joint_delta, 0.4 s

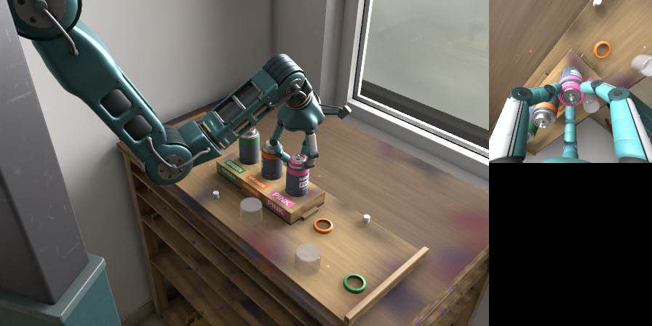R joints 47 18 102 19 -84 155, 409 -301 141, 2 -1 -100, -95 30 -2, 36, tips 0 -24 151, 23 13 151, -24 14 150. Torso joints 754. Base. Camera -454 -481 769, 76 27 -59, 32 -95 -2

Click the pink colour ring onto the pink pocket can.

R501504519499471508485t500533481i460477471m540477471 B500500500
